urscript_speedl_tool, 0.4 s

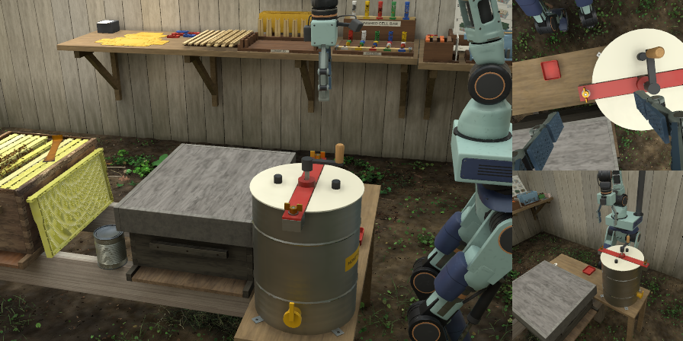R 170 419 1471, 4 100 0, -17 0 -99, 102. Base. Camera 1000, -1 40 92, 100 2 0

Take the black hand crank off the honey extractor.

speedl(in_tool([-0.062, 0.221, -0.010, -0.01, -0.05, 0.18]), a=5)
rq_move(87)
set_base([0.000, 0.000, 0.000])
